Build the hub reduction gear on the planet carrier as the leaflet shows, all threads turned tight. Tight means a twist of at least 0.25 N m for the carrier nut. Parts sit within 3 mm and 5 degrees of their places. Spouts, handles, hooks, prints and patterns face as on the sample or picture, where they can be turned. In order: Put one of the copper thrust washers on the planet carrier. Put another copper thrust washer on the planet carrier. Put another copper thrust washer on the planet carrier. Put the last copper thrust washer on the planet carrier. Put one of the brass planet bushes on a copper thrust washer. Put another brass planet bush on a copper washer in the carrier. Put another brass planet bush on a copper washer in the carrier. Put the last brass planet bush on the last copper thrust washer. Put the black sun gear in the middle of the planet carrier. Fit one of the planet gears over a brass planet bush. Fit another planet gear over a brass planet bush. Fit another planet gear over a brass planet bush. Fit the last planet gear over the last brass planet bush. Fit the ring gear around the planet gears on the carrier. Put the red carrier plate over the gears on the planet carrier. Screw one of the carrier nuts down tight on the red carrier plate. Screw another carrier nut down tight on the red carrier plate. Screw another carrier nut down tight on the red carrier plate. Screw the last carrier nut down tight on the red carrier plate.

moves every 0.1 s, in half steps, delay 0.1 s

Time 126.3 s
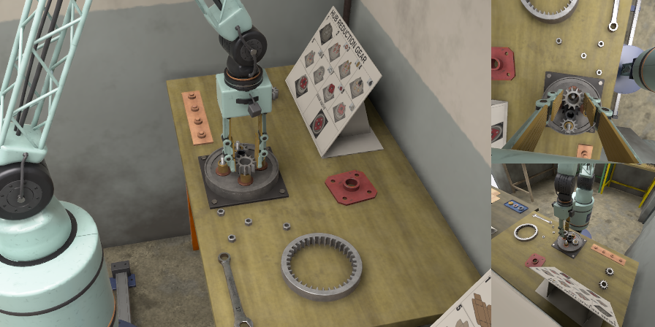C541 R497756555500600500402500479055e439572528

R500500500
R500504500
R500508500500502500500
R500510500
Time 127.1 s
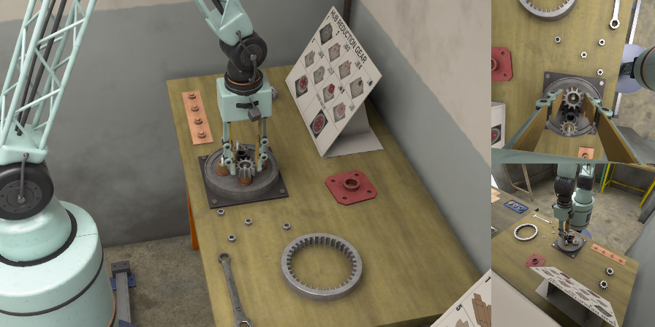C541 R497760555500600500402500480055e442574529

R500508500
R499508498
R500510500
R500510500
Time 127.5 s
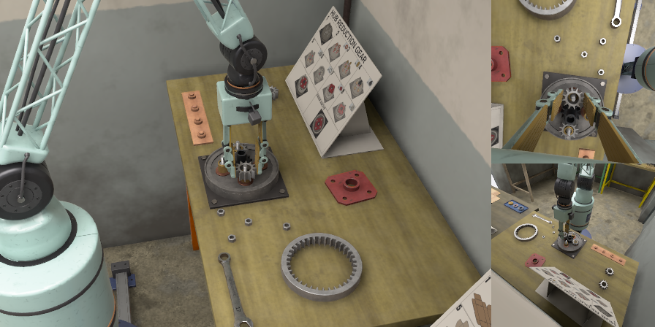C541 R497762555500600500402500480055e444575530

R498510501
R500510500
R500508500
R500508500
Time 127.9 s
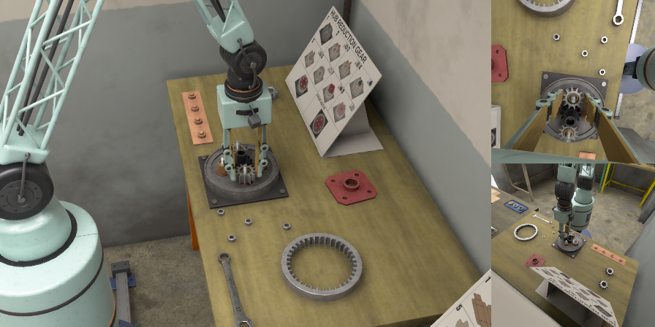C541 R497764555500600500402500480055e446576531

R500508500
hold
R500500500
hold
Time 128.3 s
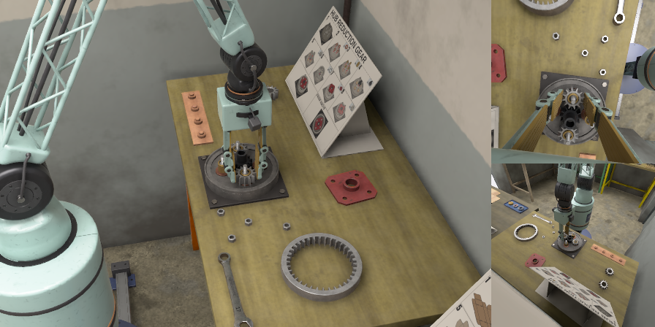C541 R497766555500600500402500480055e447577532

hold
R500500500500500500510
hold
hold
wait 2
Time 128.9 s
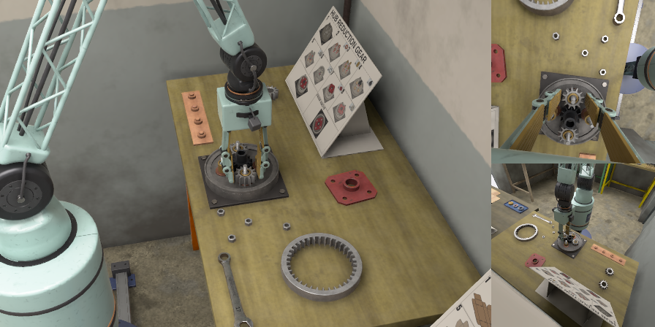C541 R497766555500600500402500480065e447577532

hold
R500478500
R499452503
R498432516
R499430537
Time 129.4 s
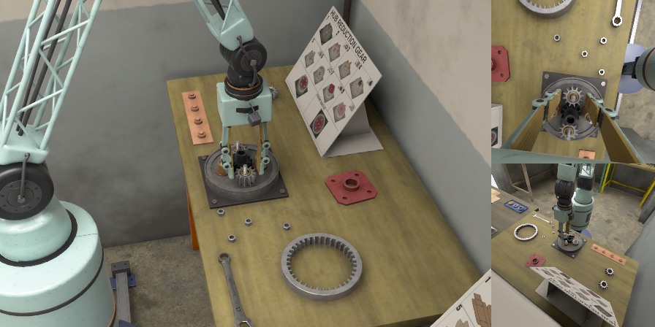C541 R497761556500600500402500480065e443574530

R496452568
R493482595499498503500
R492502608
R492502608503496501500
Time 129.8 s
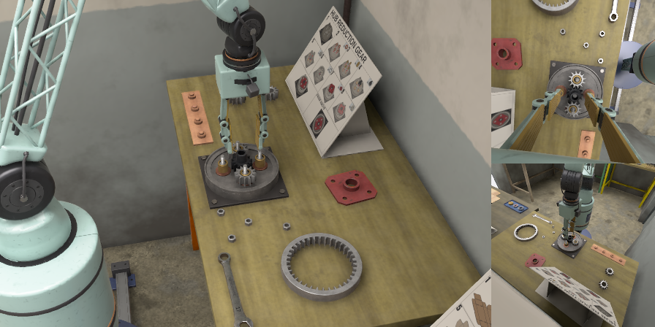C541 R496750569500600499402500480065e435572533

R493500610
R493502610503496501500
R491502611503496501500
R492504608504494500500
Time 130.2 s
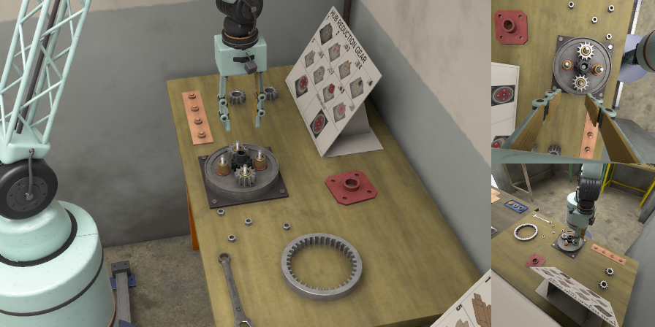C541 R495750593500600498402500478065e435576546

R492502608504494500500
R492502608504494500500
R493502610
R492504608504496500500
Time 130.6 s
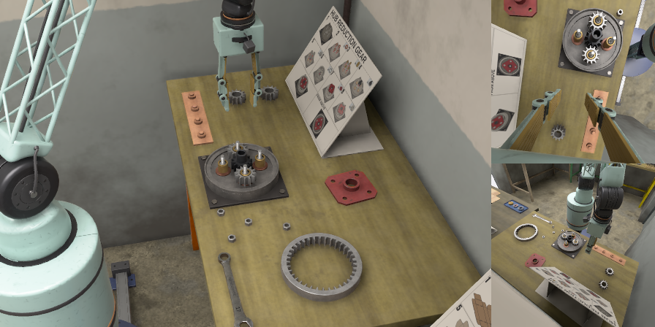C541 R493750616500600498403500474065e435581559

R493506610504494500500
R492512608
R491522606504496500500
R492536602
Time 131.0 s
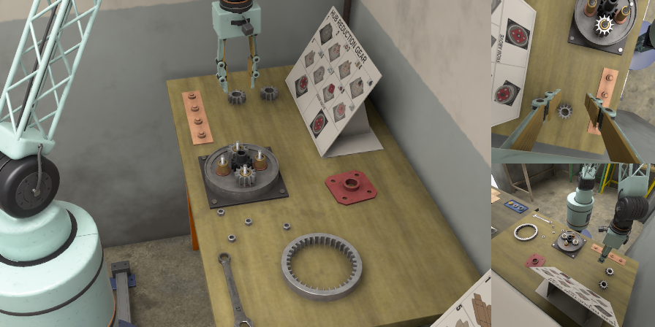C541 R492751640500600498404499471065e436588573

R495554581
R496564557
R497558531
R499544513
